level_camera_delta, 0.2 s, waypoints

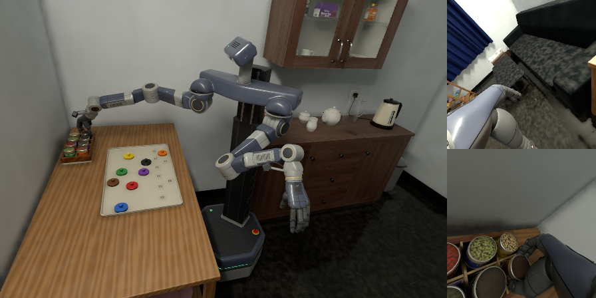R -746 749 1341, 0 100 -1, -85 0 52, 43, tips 15 16 124, 24 73 125, 7 74 125, -10 43 56, -22 42 51. L 298 671 685, 0 100 0, -18 0 98, 96, tips 15 12 123, 21 -106 124, 4 -106 125, -13 -107 122, -28 -104 102. Base. Camera 817, 4 50 86, 100 -9 0

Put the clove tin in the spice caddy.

R499502500500500500486t501519497i499490498m500490497r500500500l501499501 L500500500500500500500
